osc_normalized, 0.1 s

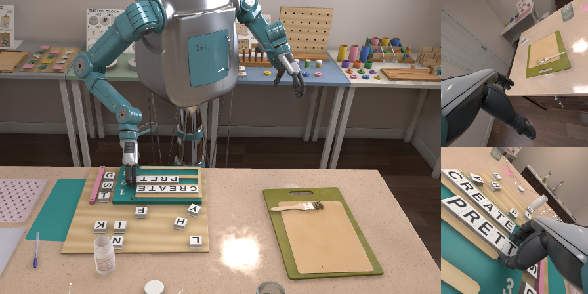R 200 -420 47, 0 0 -100, 78 -62 0, 36, tips 15 21 124, 21 71 125, 4 72 125. L 368 180 290, 0 0 -100, -100 0 0, 96, tips 15 12 123, 21 -106 124, 4 -106 125. Base. Camera 1261 -1027 960, -60 59 -54, 67 74 5

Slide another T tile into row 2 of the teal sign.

[0.031, 0.010, 0.050, 0.000, 0.000, -0.014, 0.09, 0.000, -0.007, 0.000, 0.000, 0.013, 0.000, 0.000, 0.008, 0.000, 0.000, 0.000, 0.000, 0.000, 0.000, 0.000, -1.00, 0.000, 0.000, 0.000, 0.000, 0.000, 0.000, 0.000, 0.000, 0.000, 0.000, 0.000, 0.000]
